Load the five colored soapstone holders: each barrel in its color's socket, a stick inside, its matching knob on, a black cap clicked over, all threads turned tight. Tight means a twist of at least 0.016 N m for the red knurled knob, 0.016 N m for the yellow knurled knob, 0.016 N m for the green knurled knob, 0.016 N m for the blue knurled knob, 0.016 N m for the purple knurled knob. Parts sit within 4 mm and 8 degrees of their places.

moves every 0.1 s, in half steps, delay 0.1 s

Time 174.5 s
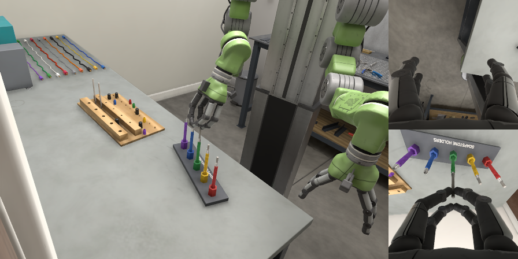C533 R511618438464591478552500415001t519492647i518509647m482506646r482495646e545594521 L594624366500600500424500565126t518574647i518426647m482426647r482574647e613580438

R501538503
R501526503
R501514503
R501506503
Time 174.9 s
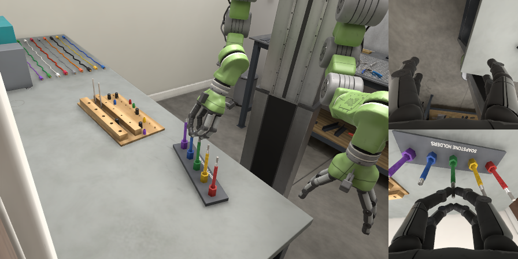C533 R511626438464591478552500415001t519492647i518509647m482506646r482495646e545597523 L594624366500600500424500565126t518574647i518426647m482426647r482574647e613580438

hold
hold
hold
Rt500509496i500487495m500490495r500510495
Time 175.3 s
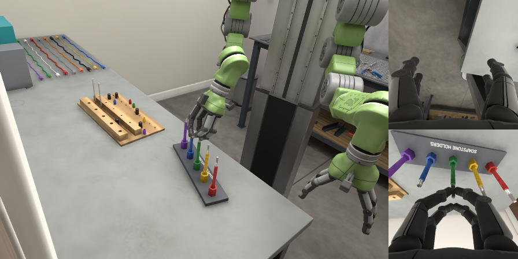C533 R511627438464591478552500415001t519492647i518509647m482506646r482495646e545598523 L594624366500600500424500565126t518574647i518426647m482426647r482574647e613580438

R499498502t500503499i500496499m500497499r500504499
Rt500499500i500501500m500501500r500499500
Rt500499500m500501500r500499500
Rt500498500i500502500m500501500r500498500
Rt500498500i500502500m500502500r500498500
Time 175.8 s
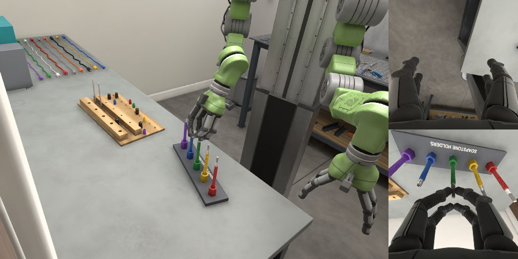C533 R511627438464591478552500415004t519491647i518511648m482508646r482493647e545598523 L594624366500600500424500565126t518574647i518426647m482426647r482574647e613580438

Rt500494500i500505500m500505500r500493500
Rt500492500i500507499m500509500r500490500
hold
Rm500506500
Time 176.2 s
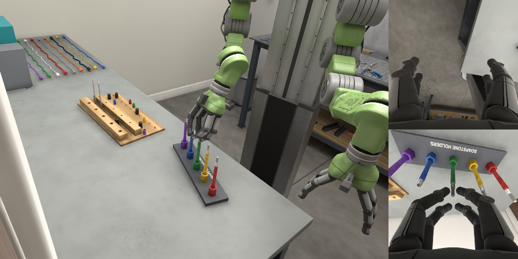C533 R511627438464591478552500415014t519485647i518515648m482512646r482488647e545598523 L594624366500600500424500565126t518574647i518426647m482426647r482574647e613580438

hold
R501494503t500501500i500499500m500501500
R501480503i500499500
R498466506
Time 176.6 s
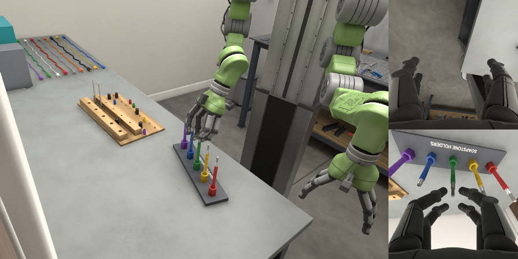C533 R511626438464591478552500415021t519482647i518518647m482517646r482483647e545597523 L594624366500600500424500565126t518574647i518426647m482426647r482574647e613580438

R494456508501500498500
R481454516503502495500
R460462533506504487500
R443476548511506481500
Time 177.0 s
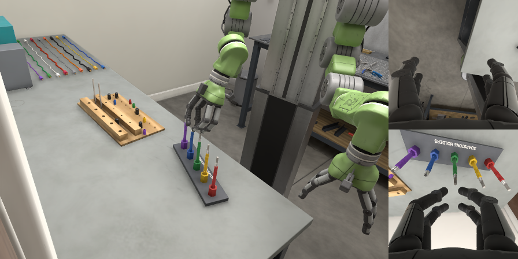C533 R510618440466592479552500415019t519483647i518518647m482517646r482483647e544594521 L594624366500600500424500565126t518574647i518426647m482426647r482574647e613580438

R430490559514506476500
R422498565515506474500
R416504569516508472500
R414508572514508476500
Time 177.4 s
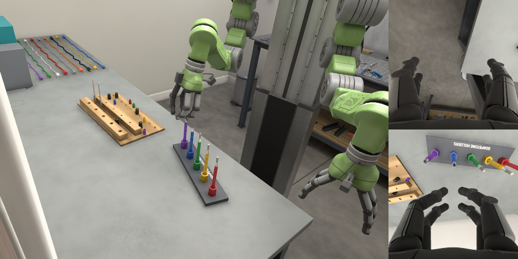C533 R495615452482598489549499413019t519483647i518518647m482517646r482482647e540589519 L594624366500600500424500565126t518574647i518426647m482426647r482574647e613580438

R415508575512508482500
R416508576508508488500
R419506576505508493500
R419506576504508498500
